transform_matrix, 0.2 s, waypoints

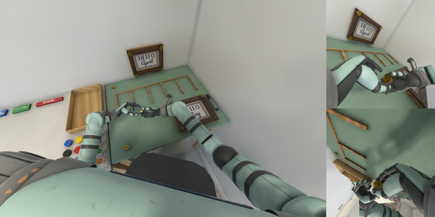R 387 205 93, -11 96 25, -12 24 -96, 19, tips 13 24 104, 18 55 105, 3 56 105. L 382 230 101, 11 -96 -27, -99 -14 8, 24, tips 12 -14 105, 12 -64 105, 5 -36 62. Base. Head 12 53. Camera 99 16 615, 52 12 -84, 21 -98 -1
right matrix: 0.987 -0.119 -0.111 0.387 0.137 0.240 0.961 0.205 -0.087 -0.964 0.253 0.093; gripper: 0.019; thumb: 0.013 0.024 0.104; index: 0.018 0.055 0.105; middle: 0.003 0.056 0.105
left matrix: 0.114 -0.987 0.109 0.382 -0.254 -0.135 -0.958 0.230 0.960 0.081 -0.266 0.101; gripper: 0.024; thumb: 0.012 -0.014 0.105; index: 0.012 -0.064 0.105; middle: 0.005 -0.036 0.062
base: 0.000 0.000 0.000
head: 0.211 0.932

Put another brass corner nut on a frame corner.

right matrix: 0.987 -0.098 -0.125 0.388 0.143 0.208 0.968 0.202 -0.069 -0.973 0.220 0.092; gripper: 0.004; thumb: 0.014 0.033 0.102; index: 0.017 0.048 0.103; middle: 0.003 0.053 0.104
left matrix: 0.080 -0.993 0.083 0.372 -0.296 -0.103 -0.950 0.256 0.952 0.051 -0.302 0.106
